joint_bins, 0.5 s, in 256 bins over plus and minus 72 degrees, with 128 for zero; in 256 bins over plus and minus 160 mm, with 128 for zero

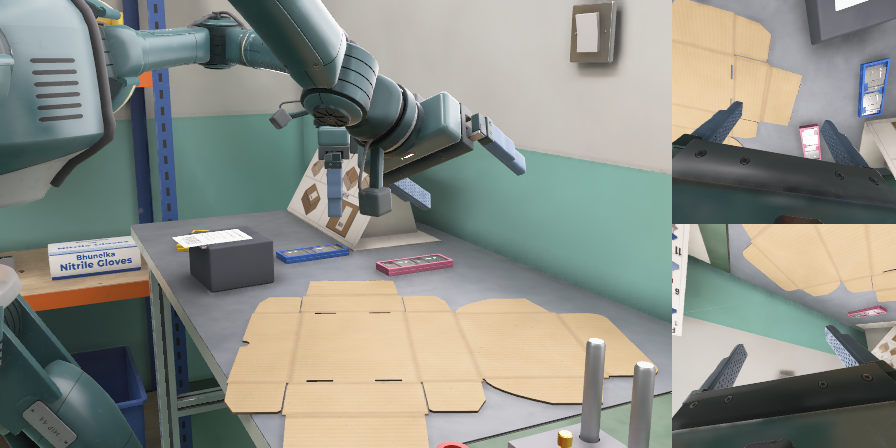R joints 123 31 -137 110 18 -18 75, 564 -51 228, 66 54 -52, -75 52 -41, 110. L joints 102 63 -108 113 93 -80 48, 417 279 141, 0 -3 -100, 1 100 -3, 110. Torso joints 340. Base. Camera 429 -825 358, -1 97 -22, 100 1 -1

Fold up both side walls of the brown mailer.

133 124 118 130 181 127 117 255 126 127 127 128 127 131 128 255 128 128 128 128
